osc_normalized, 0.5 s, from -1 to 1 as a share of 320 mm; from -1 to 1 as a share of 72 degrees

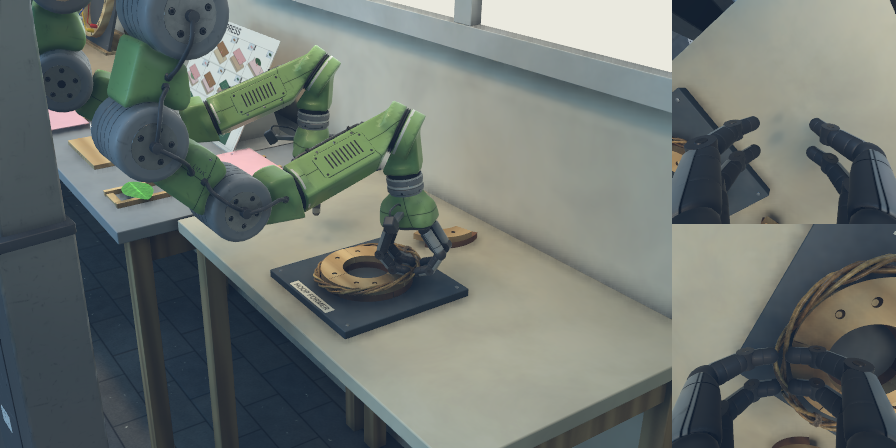R 462 -246 41, 7 -11 -99, -51 85 -13, 6, tips 19 -13 129, 18 9 129, -18 11 129, -18 -11 129. L 453 58 75, -9 1 -100, 65 76 -5, 55, tips 18 36 147, 18 -35 147, -18 -36 147, -18 35 147. Base. Camera -390 -1194 721, 53 73 -42, 81 -59 -2

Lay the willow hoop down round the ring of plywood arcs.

[0.001, 0.001, -0.002, 0.000, 0.000, 0.000, 0.87, 0.000, -0.034, 0.017, 0.000, 0.050, 0.029, 0.000, 0.053, 0.030, 0.000, -0.055, 0.031, 0.000, 0.000, 0.000, 0.000, 0.000, 0.000, 0.13, 0.000, 0.000, 0.000, 0.000, 0.000, 0.000, 0.000, 0.000, 0.000, 0.000, 0.000, 0.000, 0.000, 0.000, 0.000]
